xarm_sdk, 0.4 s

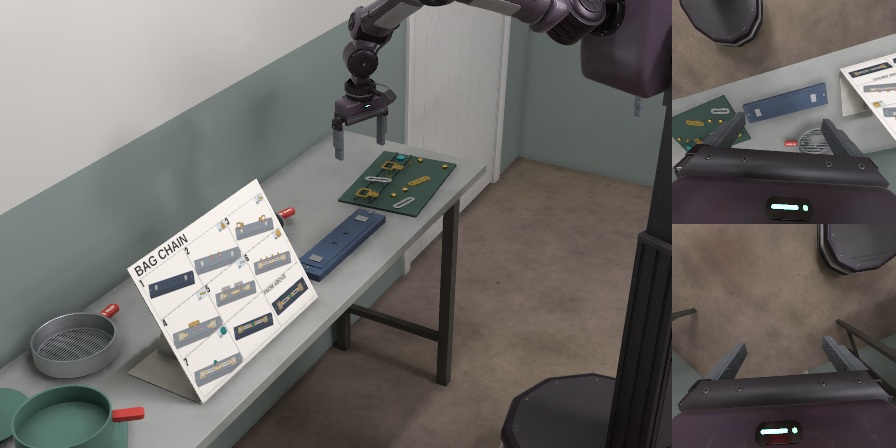R 353 -538 134, 0 0 -100, 6 100 0, 110. L 433 458 291, 0 0 -100, 0 100 0, 110. Base. Camera -1132 1749 1259, 68 -53 -50, -62 -78 -2
right.set_servo_cartesian([352.6, -538.1, 133.5, 179.8, 0.0, 176.8])
right.set_gripper_position(850)
left.set_servo_cartesian([432.8, 458.3, 290.5, 179.8, 0.0, 180.0])
left.set_gripper_position(850)
base.move(0.0, 0.0, 0.0)

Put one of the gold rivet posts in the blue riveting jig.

right.set_servo_cartesian([354.5, -535.9, 134.1, 180.0, -0.2, 176.8])
left.set_servo_cartesian([434.8, 460.6, 288.3, 180.0, -0.1, 180.0])
base.move(53.1, 80.4, 7.7)
